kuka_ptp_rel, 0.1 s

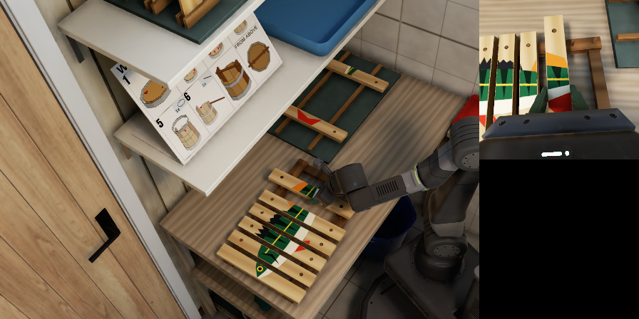R joints -51 5 121 -33 28 55, 391 234 70, 49 20 -85, 39 -92 0, 42. Torso joints 297. Base. Camera -420 772 1604, 56 -21 -80, -52 -84 -14

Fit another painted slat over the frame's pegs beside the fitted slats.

PTP_REL {A1 -0.72, A2 0.29, A3 0.55, A4 -1.97, A5 -0.23, A6 2.64}
GRIP(29.4)
